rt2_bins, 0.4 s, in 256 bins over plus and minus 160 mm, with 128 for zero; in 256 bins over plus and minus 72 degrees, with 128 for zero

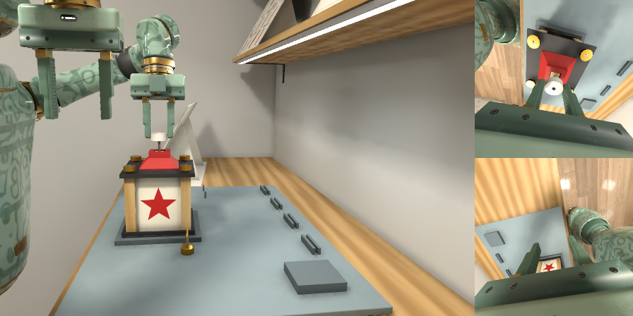R 363 -302 292, 0 0 -100, -100 0 0, 55. L 447 2 228, 0 -21 -98, 100 0 0, 35. Base. Camera 487 -805 322, 16 97 -18, 99 -16 2

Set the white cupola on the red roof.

0 128 128 128 128 128 128 128 128 128 121 128 128 128 196 128 128 128
